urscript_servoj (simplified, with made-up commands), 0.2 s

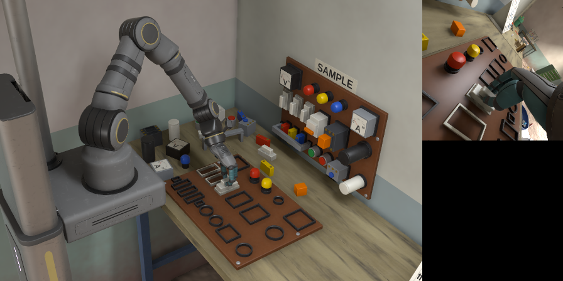R joints -38 43 -31 119 -28 35 128, 404 -55 49, -1 -1 -100, -2 -100 1, 9, tips 12 28 104, 18 49 105, 4 50 105. Torso joints 584. Base. Camera -361 -1138 1081, 45 70 -56, 84 -54 0
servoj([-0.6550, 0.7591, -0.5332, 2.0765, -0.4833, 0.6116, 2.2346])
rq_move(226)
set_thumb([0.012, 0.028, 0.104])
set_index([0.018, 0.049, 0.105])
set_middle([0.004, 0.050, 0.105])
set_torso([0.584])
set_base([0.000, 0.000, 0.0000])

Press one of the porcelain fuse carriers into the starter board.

servoj([-0.6504, 0.7936, -0.5247, 2.0673, -0.4784, 0.5906, 2.2446])
rq_move(255)
set_thumb([0.015, 0.052, 0.093])
set_index([0.016, 0.032, 0.098])
set_middle([0.004, 0.040, 0.101])
